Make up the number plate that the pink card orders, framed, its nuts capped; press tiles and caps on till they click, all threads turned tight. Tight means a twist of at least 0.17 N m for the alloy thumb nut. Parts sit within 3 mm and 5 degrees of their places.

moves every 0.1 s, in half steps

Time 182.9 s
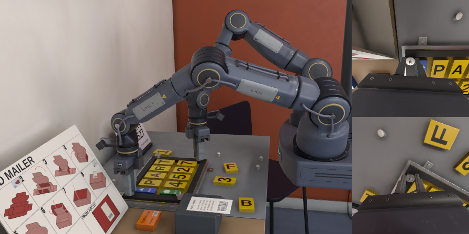C516 R515645609500600500524500403024e554524637 L457645543500600500543500590024e519544517

R504502499500618500500 L502500499500618500500
R504502499500618500500e500492461 L502500499502618499500e496522474
R504502499500618500500 L502500499502618499500
R504502499500620500500 L502500499500620500500
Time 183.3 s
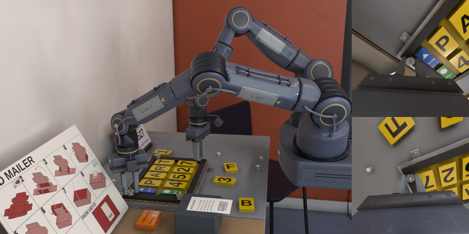C516 R515645609500600500440500420024e555521629 L457645543500600500597500524024e518547512

R504502499500620500500 L502500499500620500500
R504502499500620500500 L502502499500620500500
R504502499500616500500 L502502499500616500500
R502502499500596500500 L502500499500596500500
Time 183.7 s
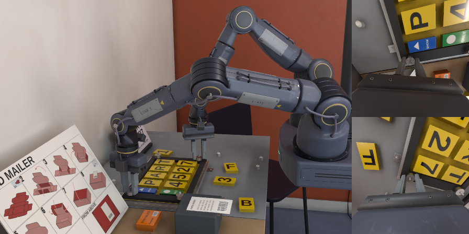C516 R515645609500600500400500494024e555519618 L457645543500600500581500441024e518550509

R502502499500576500500 L502500499500576500500
R502502499500552500500 L502500499500552500500
R502502499500536500500 L502502499500536500500
R502500499500518500500 L504502500500520500500
